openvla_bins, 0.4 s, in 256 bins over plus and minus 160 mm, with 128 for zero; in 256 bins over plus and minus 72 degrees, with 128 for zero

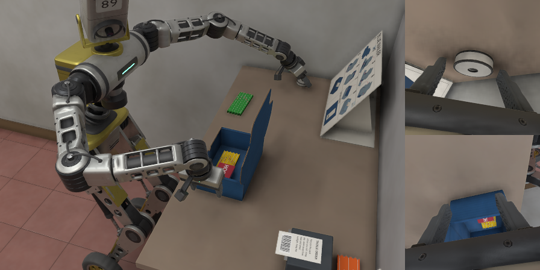R 11 153 1182, 14 51 85, -93 -23 29, 67. L 444 -243 1839, 58 47 66, -36 -59 73, 77. Base. Camera 985, -1 -78 -63

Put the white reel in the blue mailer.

128 128 128 128 128 128 156 128 129 129 128 128 128 105 128 128 128
